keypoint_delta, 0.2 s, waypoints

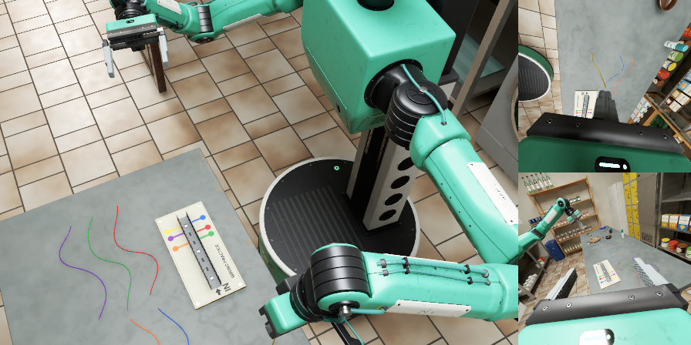R -256 801 885, 21 18 -96, -98 9 -20, 110. L 35 835 309, -37 93 2, -82 -32 -47, 0. Camera 1892, 1 80 60, 100 -1 0

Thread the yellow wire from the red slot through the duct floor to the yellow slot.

R500500500500500500500500500 L501500497501501499501501500
